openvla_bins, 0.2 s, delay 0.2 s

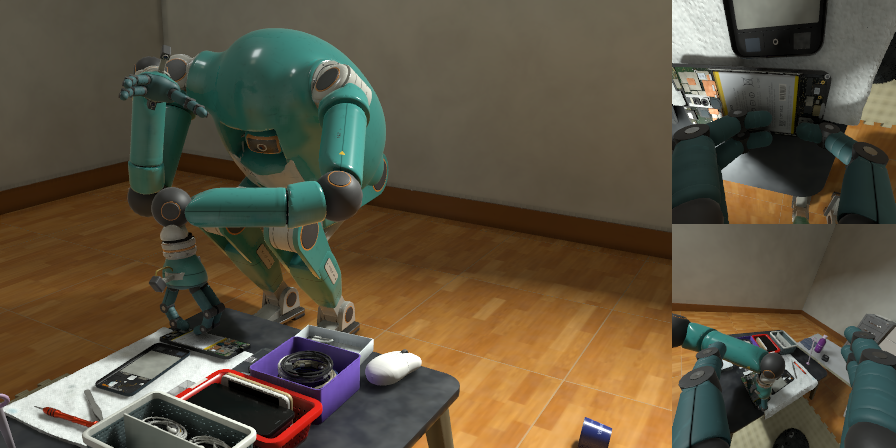R -322 -231 1373, 32 40 -86, -87 -22 -43, 126, tips 0 -75 146, 12 74 147, -12 74 147. L -260 198 1346, 12 97 22, -85 -1 52, 23, tips 0 21 130, 12 -20 131, -12 -19 130. Camera 610, 1 -95 -30

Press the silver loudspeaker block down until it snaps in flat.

128 128 128 128 128 128 255 128 128 128 128 128 128 128 128 128 128 116 124 128 126 128 59 128 128 128 128 128 128 128 128 128
